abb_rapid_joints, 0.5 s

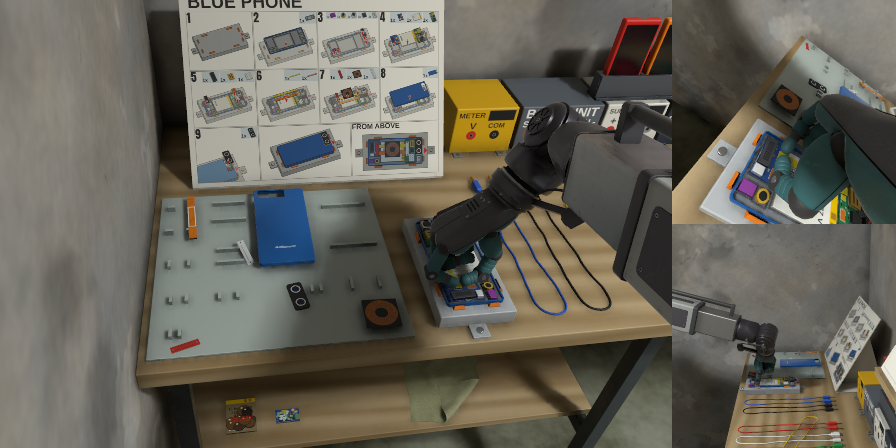R joints 72 75 112 34 -87 -98, 304 -464 26, -8 11 -99, 92 40 -3, 0, tips 18 38 104, 20 55 104, 7 33 76, -8 29 69, -17 31 61. Torso joints 680. Base. Camera 356 107 588, 15 -74 -65, -97 -25 6
MoveAbsJ [72.1,74.9,111.5,34.3,-86.7,-98.4], vmax, fine, tool0;
g_MoveTo 0.0;
Set_thumb [17.6,38.0,104.0];
Set_index [19.8,55.2,103.6];
Set_middle [6.7,32.7,75.6];
Set_ring [-7.9,29.4,68.9];
Set_little [-17.0,30.7,61.2];
Set_torso [680.5];
Set_base [0.0,0.0,0.0];

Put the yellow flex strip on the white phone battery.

MoveAbsJ [72.2,74.7,110.4,34.5,-86.3,-98.9], vmax, fine, tool0;
g_MoveTo 0.6;
Set_thumb [17.8,38.0,103.6];
Set_index [19.8,55.2,103.1];
Set_middle [6.6,32.6,76.2];
Set_little [-16.4,30.9,61.9];
Set_base [0.1,0.0,0.0];
